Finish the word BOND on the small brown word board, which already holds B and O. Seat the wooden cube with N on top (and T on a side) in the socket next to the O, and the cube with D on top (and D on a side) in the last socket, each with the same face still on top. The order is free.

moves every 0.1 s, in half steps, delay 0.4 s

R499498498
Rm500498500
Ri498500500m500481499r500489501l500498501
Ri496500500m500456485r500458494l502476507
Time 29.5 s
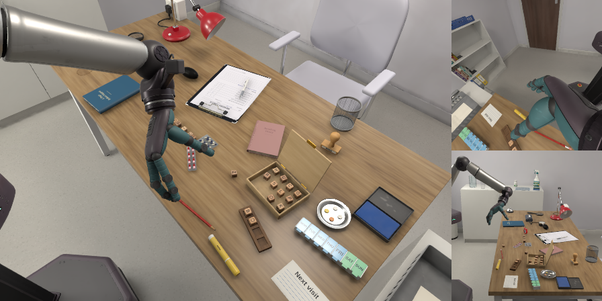C550 R484617337564570469445513417096t515488623i521606624m504606625r487607622l472604602e404534332

R496498498i495500500m502445462r502437467l506446496
Rm502460457r503450448l507440468
Ri498500500m502483470l505463455
Rr501497480l501489465
Rm500499494l500500486
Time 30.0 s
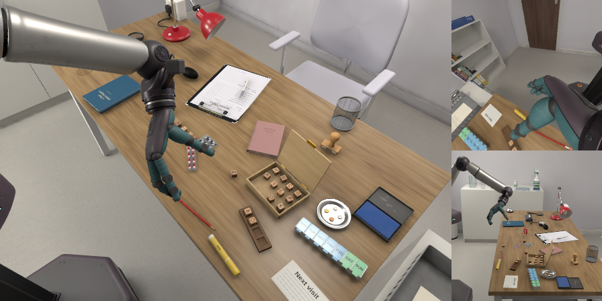C550 R484617337564570469445513417091t515488623i519605624m504583622r487589622l472597606e404534332

Rt500501500i500499500m500500495r500501495l500501494
R494504505t500512501i500489501
R482510516t500515501i500487501
R465524537498498501500t500515501i500485501
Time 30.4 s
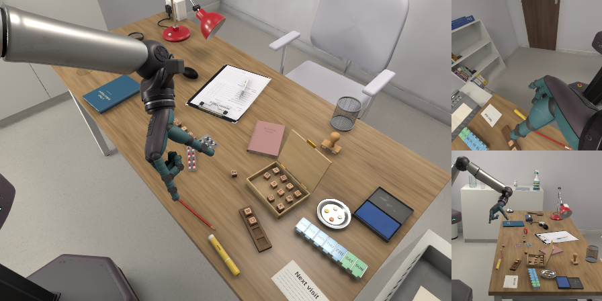C550 R484617337564570469445513417071t515488623i516605624m506544580r490539572l479538570e404534332

R448538560t500513500i500486500
R433550577497498502500t500513500i500487500
R423558587496496501500t500513500i500488500
R419564591494496502500t500511500i500488500
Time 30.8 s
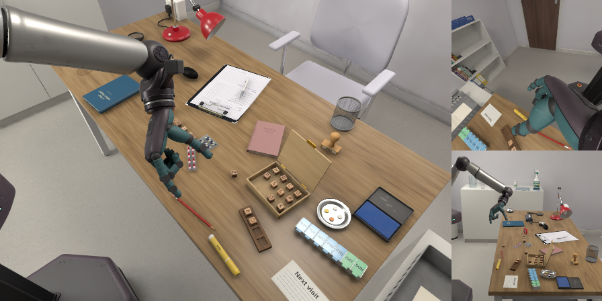C550 R483617337564570469445513417056t515498624i515595625m506543574r490540566l479539560e404534333

R417568592494496502500t500509500i500495500
R419570591495496504500t500502500i500495500
R420572590495496504500t500502500
R423576587495494504500t500503499i500495499
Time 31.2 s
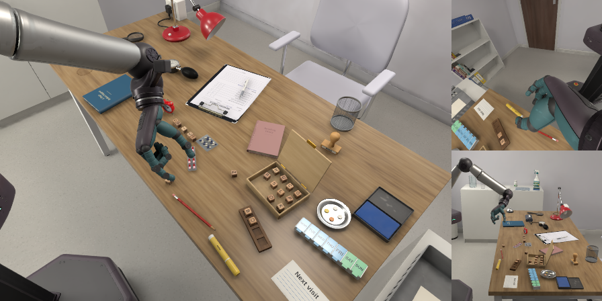C550 R474625349564570468446511416031t515514624i515578625m506543574r490540566l479539560e403537339

R425580586495494504500t501515497i501485497m500500498r500500497l500500498
R430588582494494502500t500505499i500495499m500501500r500500499l500500499e490576579
R433594577492494503500t501511498i501490498m500500498r500500498l500500498e488586580
R447602566t499493502i499509502m500500501r500500502l501500501e491594573
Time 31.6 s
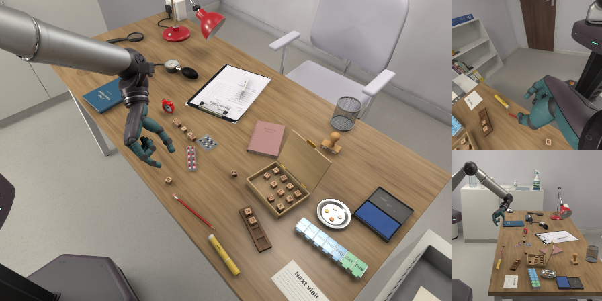C550 R462635362564570468448508415021t515521625i516571625m506543574r490540566l479539560e403544349

R464606551495496504500e495598562
R482596532497496502500e500586546
R495574514497496502500t500497500
R502546503
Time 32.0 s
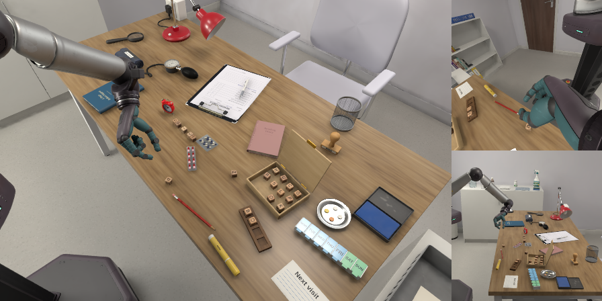C550 R449650378564570467451504413007t516531623i516561624m506544573r490540565l478539558e402556362

hold
R500508497
hold
hold
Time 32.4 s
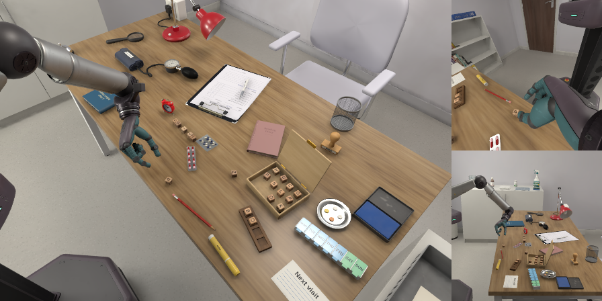C550 R445666385563570466453500412017t515524625i515570626m506543574r490540566l479539559e402570370

hold
hold
hold
R498496497
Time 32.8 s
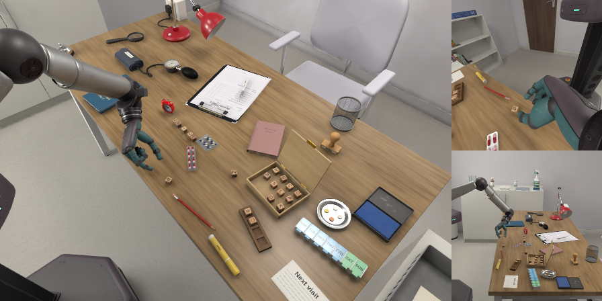C550 R445669385563570466453500412018t515524624i515570626m506543574r490540566l479539560e402573371

hold
R498496497
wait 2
R505502494
R515506486
R530520477
R539532472
R539544472
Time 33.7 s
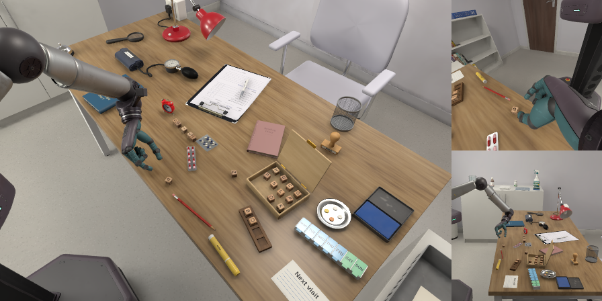C550 R445669385563570467453500412018t515524624i515570626m506543574r490540566l479539560e402572371

R532550476
R521548484
R510542490
R504530495
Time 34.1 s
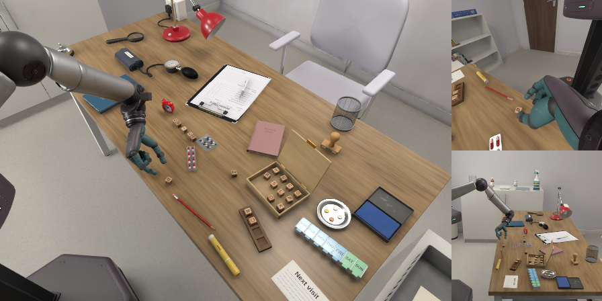C550 R449672382563570466453500412018t515524624i515570626m506543574r490540566l479539560e404574370

R502520496
R500510497
hold
hold
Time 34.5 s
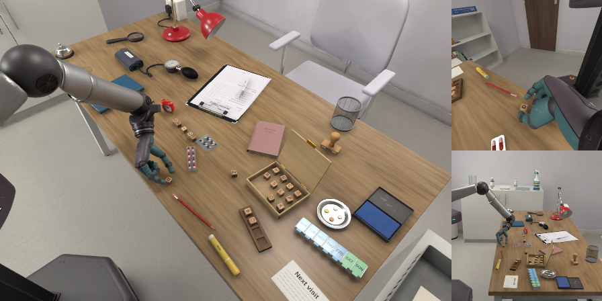C550 R454679379563570466453500412018t515524624i515570626m506543574r490540566l479539560e407581370

hold
Rt500505500i500494500
hold
Rt500505500i500494500
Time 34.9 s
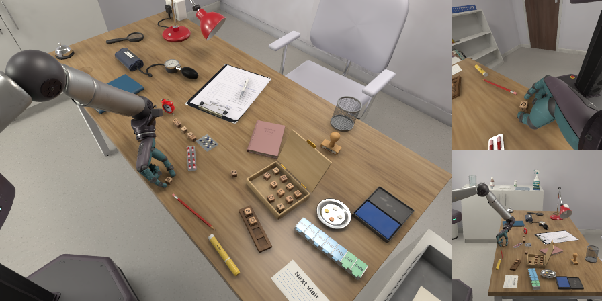C550 R454683379563570466453500412018t515524624i515570626m506543574r490540566l479539560e408583370

Rt500504500i500494500
Rt500504500i500494500
Rt500504500i501494500
Rt500502500i500496499
Rt500507498i501491497m500500499r500500498l500500499
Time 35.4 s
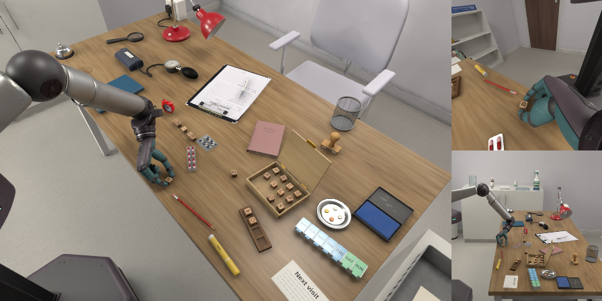C550 R454683379563570467453500412010t515529624i516564626m506543574r490540566l479539560e408583370

Rt501513496i502487495m500500497r500500497l500500497
Rt501515495i502486495r500500497
R499496498t502516495i503485495m500500497r500500497l501500497
R499486498m500500497r500500497
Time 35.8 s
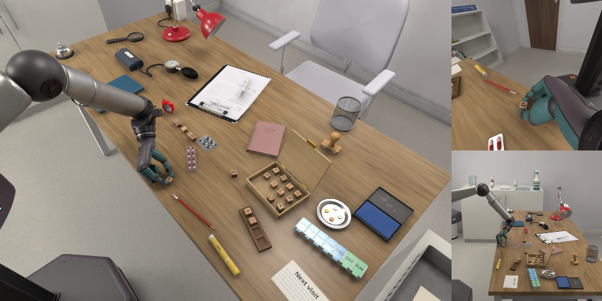C550 R454683379563570467453500412006t515530625i516560626m506543574r490540566l479539560e408583370

R502472496499498498500m500500497r500500497l501501498
R515454483499488498500m500500497r500500497l500500498
R532440470500476500500
R559436449500464500500m500500497r500501497l500500498
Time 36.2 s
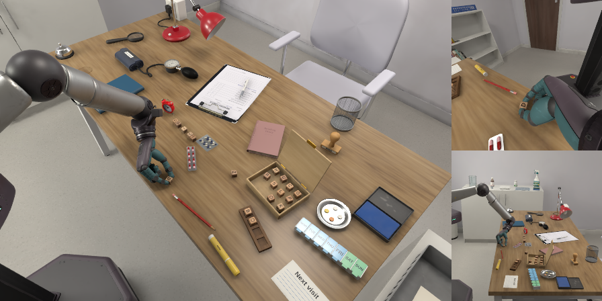C550 R454683379563570467453500412005t515531624i516559626m506544571r490540563l479539556e408583370

R580442433500456500500e504414456
R596452418500454500500m500500497l500501498e508422451
R607462412500454500500r499501499
R610472410500456500500
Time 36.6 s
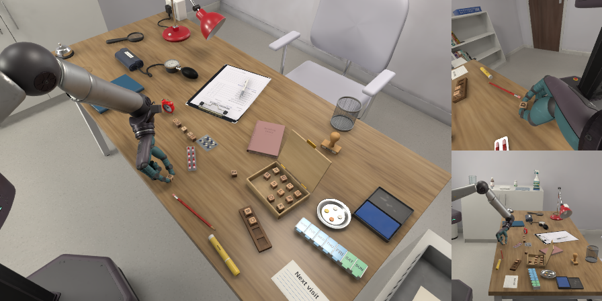C550 R457677377565570470458500409005t515532624i517559626m506544567r491540559l479539554e408577368

R611480409500460500500m500501499r499501499l500501499
R613486408500462500500
R615492406500464500500
R615498406500464500500r500502499l500501500
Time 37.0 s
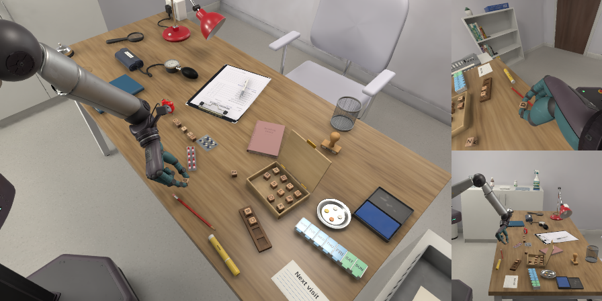C550 R472669366571570487482500402005t515532624i517559626m506544564r490541557l479540552e409563360

R616504408500466500500e537508453
R614510409500468500500
R614518412500470500500
R601526422500472500500
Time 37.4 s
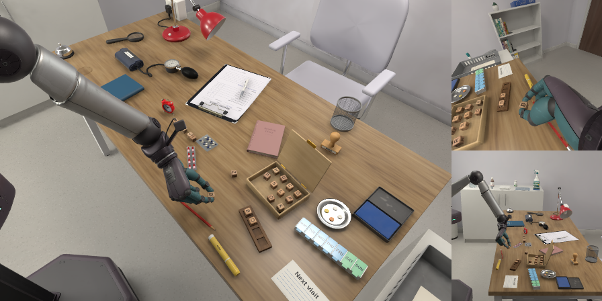C550 R489666354572570501502500400005t515532624i517559626m506545563r490542556l478541551e414558351

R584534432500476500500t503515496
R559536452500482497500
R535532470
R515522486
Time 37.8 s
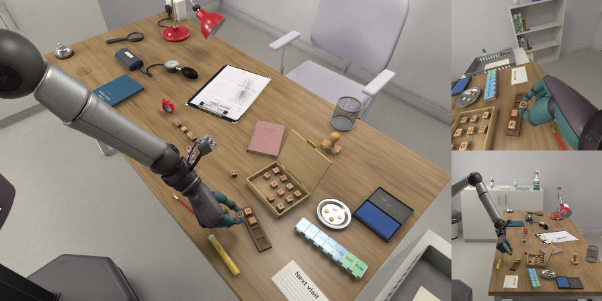C550 R510668338569570516523500403005t515532624i517559626m506545563r490543556l478542551e421560343

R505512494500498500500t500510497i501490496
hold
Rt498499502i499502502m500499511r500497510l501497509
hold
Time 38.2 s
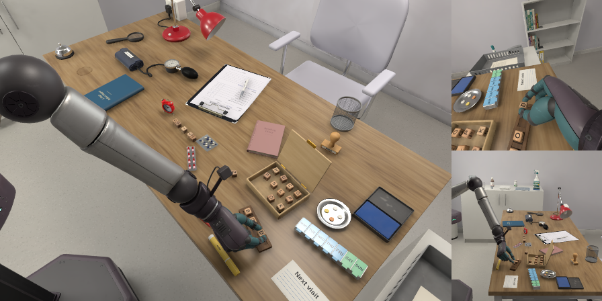C550 R522674330567570524534499406000t517537623i518553624m506545563r490543556l478542551e427567338

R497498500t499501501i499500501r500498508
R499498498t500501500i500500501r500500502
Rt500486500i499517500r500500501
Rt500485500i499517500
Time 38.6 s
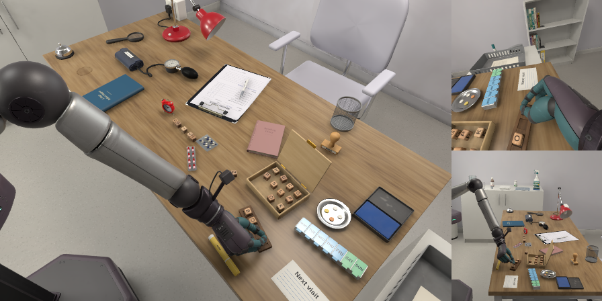C550 R523675329567570524535499406000t516539623i517551624m506544566r490542558l478541553e428568337

hold
hold
hold
hold
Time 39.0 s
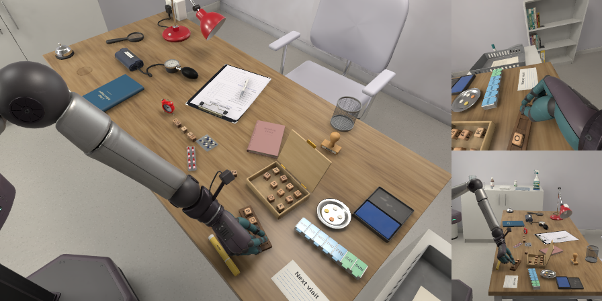C550 R523675329567570524535499406000t515536625i516556626m506544574r490540566l479539560e428568337

hold
hold
R496504498
R494512499
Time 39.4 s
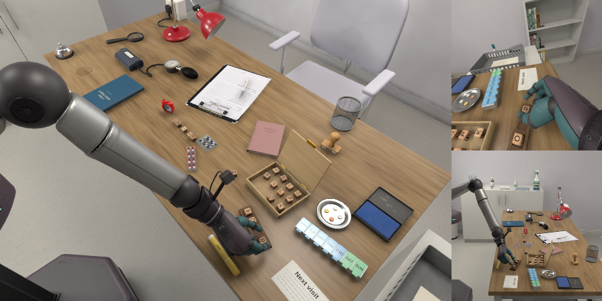C550 R523675329567570524535499406018t515524624i516570626m506544574r490540566l479539560e428568337

R494520499
R494524499
R496524498
R496520498
R499514498
hold
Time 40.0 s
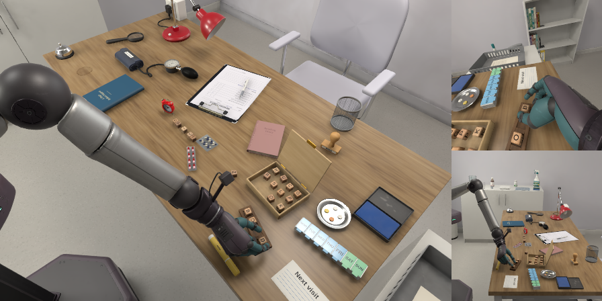C550 R523677329567570524535499406018t515524624i516570626m506544574r490540566l479539560e428570338

hold
hold
hold
hold
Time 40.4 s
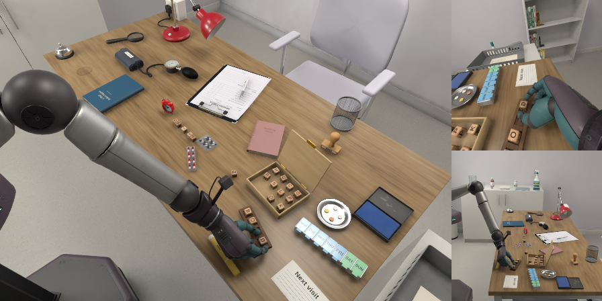C550 R522681329567570524535499406018t515524624i516570626m506544574r490540566l479539560e429573338

R499496498t500503500i500497500
Rt500506500i500494500
R500496500i500494500
Rt500505500i500494500
Rt500502499i500497499
Rt500507498i501492497m500500499r500500499l500500499
Rt501512497i502487496m500500497r500500497l501500497
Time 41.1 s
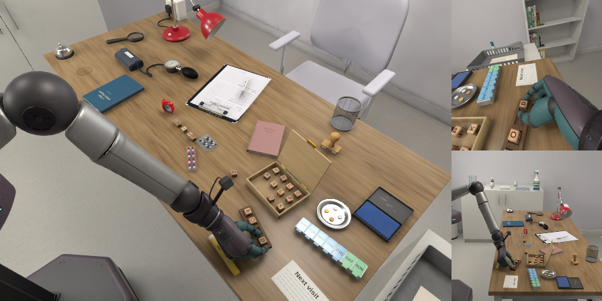C550 R523681329567570524535499406014t515526624i516567626m506544574r490540566l479539560e429573338

Rt501515496i502486496
Rm500500497r500500497l501501497
Rm500500497r500500497l501500497
R498500497m500500497
